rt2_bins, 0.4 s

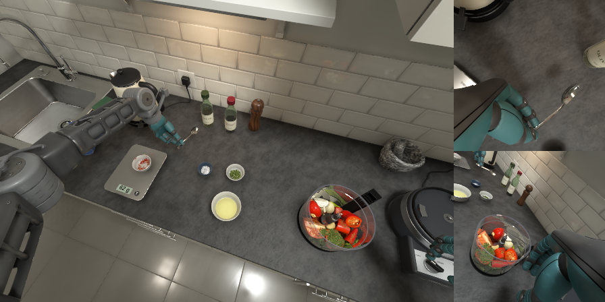R 302 -443 248, 0 0 -100, 91 42 0, 31, tips 15 24 125, 24 70 126, 6 70 126, -10 40 66. L 634 250 92, -31 -74 -59, -31 -51 80, 0, tips 14 -40 125, 24 -54 125, 5 -51 125, -10 -43 56. Base. Head 8 58. Camera 228 10 722, 53 7 -85, 14 -99 0

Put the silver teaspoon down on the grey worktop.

0 128 128 128 128 128 128 171 128 128 128 128 128 128 128 128 128 128 128 128 137 150 96 137 111 129 255 128 128 128 128 129 128 128 128 128 128 128 128 128 128 128 128 128
